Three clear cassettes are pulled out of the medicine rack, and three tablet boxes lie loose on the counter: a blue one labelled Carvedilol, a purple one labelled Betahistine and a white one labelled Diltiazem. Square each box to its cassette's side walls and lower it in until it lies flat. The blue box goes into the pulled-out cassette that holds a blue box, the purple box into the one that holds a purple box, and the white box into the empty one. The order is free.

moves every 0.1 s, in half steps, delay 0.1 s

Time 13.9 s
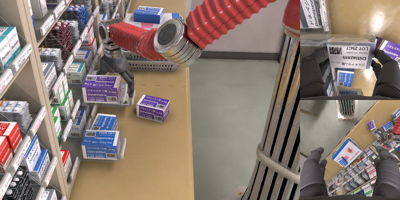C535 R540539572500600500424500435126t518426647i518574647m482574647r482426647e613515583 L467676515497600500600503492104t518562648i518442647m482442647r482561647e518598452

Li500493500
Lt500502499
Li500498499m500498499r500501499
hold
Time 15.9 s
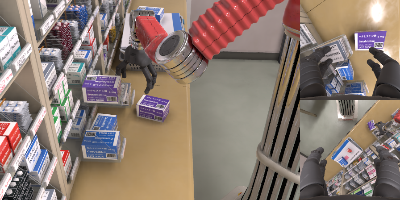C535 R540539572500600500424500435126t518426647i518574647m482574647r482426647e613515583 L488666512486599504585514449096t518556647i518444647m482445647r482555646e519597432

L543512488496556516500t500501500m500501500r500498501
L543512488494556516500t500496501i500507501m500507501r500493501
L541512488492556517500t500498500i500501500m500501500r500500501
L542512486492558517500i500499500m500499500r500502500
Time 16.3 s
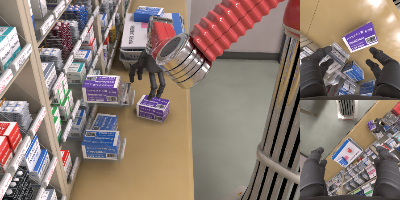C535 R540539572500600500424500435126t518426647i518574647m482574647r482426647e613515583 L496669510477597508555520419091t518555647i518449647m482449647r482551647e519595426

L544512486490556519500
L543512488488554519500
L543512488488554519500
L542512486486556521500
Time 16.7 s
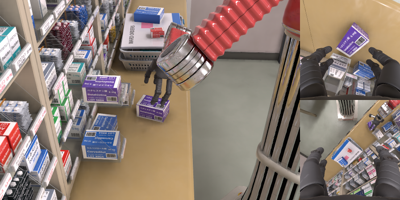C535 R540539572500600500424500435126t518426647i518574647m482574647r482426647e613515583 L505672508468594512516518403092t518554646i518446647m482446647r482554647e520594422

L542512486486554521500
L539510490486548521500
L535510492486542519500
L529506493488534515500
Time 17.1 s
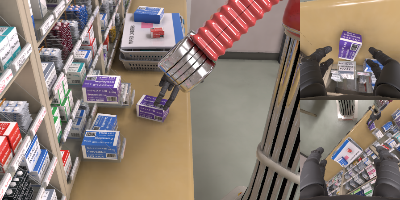C535 R540539572500600500424500435126t518426647i518574647m482574647r482426647e613515583 L512674505461591516481509402092t518554646i518446647m482446647r482554647e520594420

L519504494493522509500
L508500497495512506500
hold
hold
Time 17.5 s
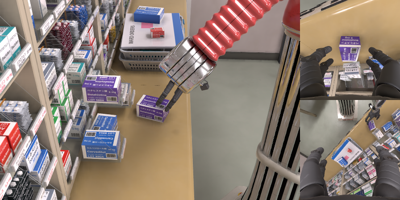C535 R540539572500600500424500435126t518426647i518574647m482574647r482426647e613515583 L516676505456588518462500407092t518554646i518446647m482446647r482554647e521595420

hold
L496508500
L492520501
L485532505
L479538506
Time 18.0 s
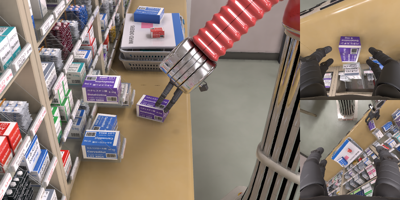C535 R540539572500600500424500435126t518426647i518574647m482574647r482426647e613515583 L515678505456588518463500407092t518554646i518446647m482446647r482554647e521596421

L479540506
L483534506t500498501i500501500m500501500r500499500
L487524505t500494501i500504500m500505500r500496500
L492516503t500491500i500508500m500508500r500492500e497502510
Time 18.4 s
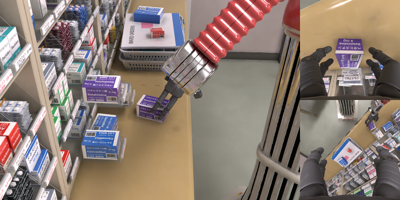C535 R540539572500600500424500435126t518426647i518574647m482574647r482426647e613515583 L511686506456588517463500407092t518554646i518446647m482446647r482554647e523598423

L496508502t500490500i500510500m500510500r500490500
Lt500493500i500511500m500511500r500489500
L502498498t500495500i500510500m500510500r500490500
Lt500496500i500505500m500505500r500495500
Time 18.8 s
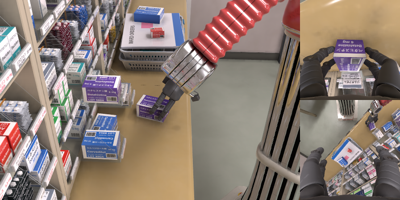C535 R540539572500600500424500435126t518426647i518574647m482574647r482426647e613515583 L509689507456588518463500407071t518543647i518456647m482456647r482544647e522599425

Lt500505500i500501500m500502500r500498500
Lt500502500i500507499m500507499r500493499
Lt500497499i500512498m500512498r500487498
Lt500494499i500514498m500514498r500485498
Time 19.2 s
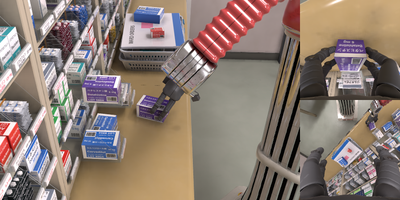C535 R540539572500600500424500435126t518426647i518574647m482574647r482426647e613515583 L510689507456588518463500407070t518545647i518459647m482459647r482542647e522599425

hold
Lr500485498
L502496500
L506486499
L514472499
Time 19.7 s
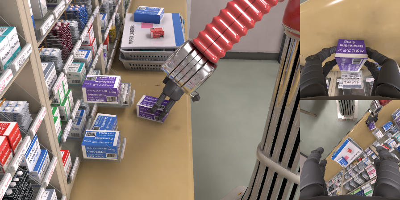C535 R540539572500600500424500435126t518426647i518574647m482574647r482426647e613515583 L510689507456588517463500407065t518543646i518462646m482462646r482542647e522599425

L526458497
L535444494
L524422486500498500500
L504402480500496500500
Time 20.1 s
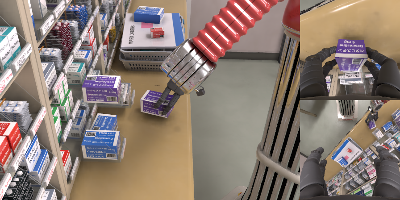C535 R540539572500600500424500435126t518426647i518574647m482574647r482426647e613515583 L514681506457588518463500407065t518543646i518462646m482462646r482542647e522597423

L488392479500496500500
L480392478500494500500
L474392475500494500500
L473396473500492500500
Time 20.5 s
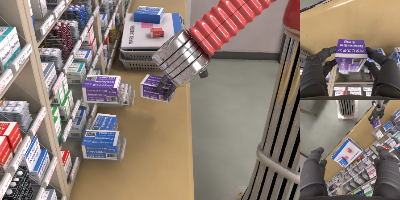C535 R540539572500600500424500435126t518426647i518574647m482574647r482426647e613515583 L513660502456588516465500406065t518543646i518462646m482462646r482542647e516587416

L469398467500492500500
L465400464500492500500
L460402460500490500500
L458406458500490500500
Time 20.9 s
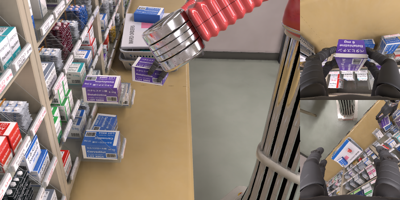C535 R540539572500600500424500435126t518426647i518574647m482574647r482426647e613515583 L508642497456588515470501405065t518543646i518462646m482462646r482542647e511573409

L456406455498488500500
L457412453498488500500
L449416449500488502500
L444424442500486502500
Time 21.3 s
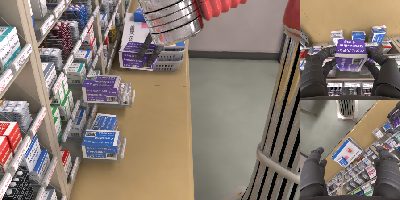C535 R540539572500600500424500435126t518426647i518574647m482574647r482426647e613515583 L497620487455589510478500402065t518543646i518462646m482462646r482542647e510555401

L442448440500486500500
L442474440500486500500
L453498453500488500500
L471512469500492500500
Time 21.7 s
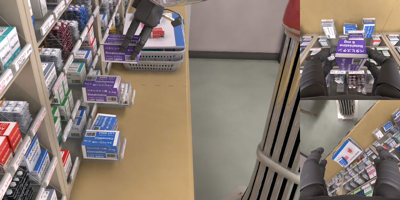C535 R540539572500600500424500435126t518426647i518574647m482574647r482426647e613515583 L485610475454588506488500401065t518543646i518462646m482462646r482542647e514535392

L488512485
hold
hold
hold
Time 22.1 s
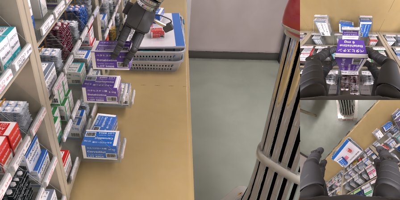C535 R540539572500600500424500435126t518426647i518574647m482574647r482426647e613515583 L481612470454589504492500400065t518543646i518462646m482462646r482542647e516532391

hold
L498506502500496502500
L492514501502494504500
L484526500
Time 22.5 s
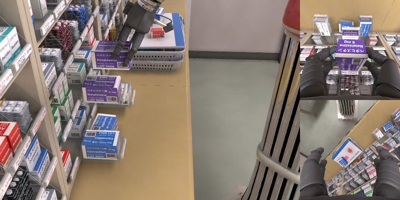C535 R540539572500600500424500435126t518426647i518574647m482574647r482426647e613515583 L481612470453588504492500400065t518543646i518462646m482462646r482542647e515533391

L476532500
L476536502
L478532500
L484528500
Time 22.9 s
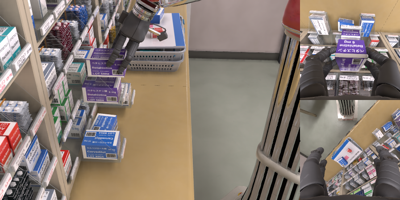C535 R540539572500600500424500435126t518426647i518574647m482574647r482426647e613515583 L476619471452588503494501400065t518543646i518462646m482462646r482542647e514537393

L488524499500500502500
L494520499
L496514500
L496512500
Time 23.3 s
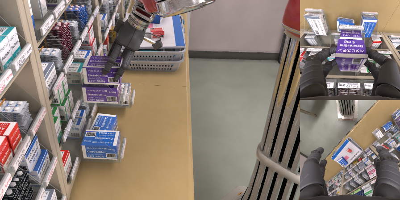C535 R540539572500600500424500435126t518426647i518574647m482574647r482426647e613515583 L473625471452587503494500400065t518543646i518462646m482462646r482542647e513541394

L498510500t500497500i500508499m500509499r500488499
Lt500499500i500503500m500503500r500496500
L502500498t500501500i500499500m500499500r500501500
hold
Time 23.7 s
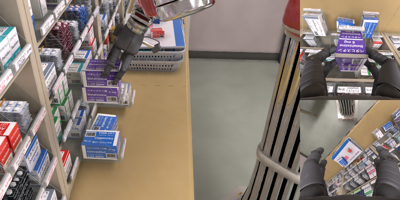C535 R540539572500600500424500435126t518426647i518574647m482574647r482426647e613515583 L473627471452587503494501400065t518543646i518462646m482461646r482542647e512543395

Lt500501500i500499500m500499500r500501500
L500498500t500501500
Lt500503500i500497500m500497500r500503500
Lt500506500i500491500m500491500r500507500
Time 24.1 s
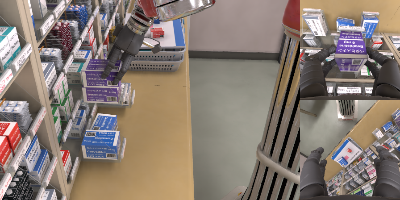C535 R540539572500600500424500435126t518426647i518574647m482574647r482426647e613515583 L473628471452587503494501400069t518545646i518460646m482459647r482544647e512543395

Lt500506500i500490500m500491500r500507500
Lt500503500r500504500
Lr500501500
Lt500499500i500499500
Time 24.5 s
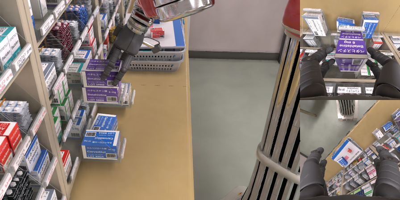C535 R540539572500600500424500435126t518426647i518574647m482574647r482426647e613515583 L473628471452587503494501400084t518551646i518451646m482451647r482550647e512543395

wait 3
L506486497
L514474497
L522458496
L532452497t500502500i500498500m500498500r500501500
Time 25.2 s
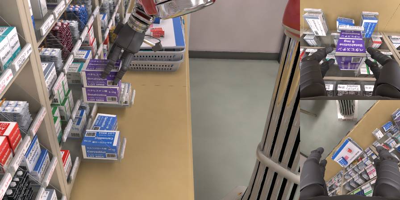C535 R540539572500600500424500435126t518426647i518574647m482574647r482426647e613515583 L474625471451587503494501400084t518550646i518450646m482450647r482550647e513542394

L555468498502502502500t500505500i500495500m500495500r500505500
L574498500501502506500t500508500i500491500m500491500r500508500
L578538504501504510500t500510500i500489500m500489500r500510500
L565568509501504512500t500511500i500489500m500489500r500511500
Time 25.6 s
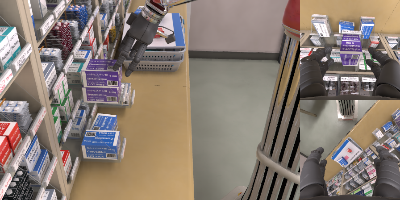C535 R540539572500600500424500435126t518426647i518574647m482574647r482426647e613515583 L484620471450586504493501400093t518555647i518446647m482446647r482555647e514537392

L549588513503506514500t500509501i500489500m500489500r500511500
L537596514502506516500t500508501i500491500m500491500r500509500
L527600515502506516500t500507500e503600528
L520602516500506516500t500504499
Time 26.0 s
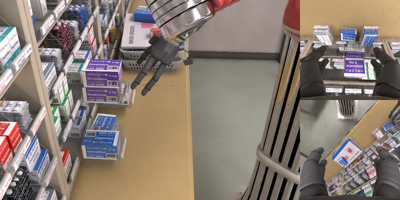C535 R540539572500600500424500435126t518426647i518574647m482574647r482426647e613515583 L494634473443582507490501401117t518566647i518433647m482433647r482567647e513554396

L508600519502508516500t500501499r500501500
L500602518502506516500
L480596518500506516500
L460586518501506514500
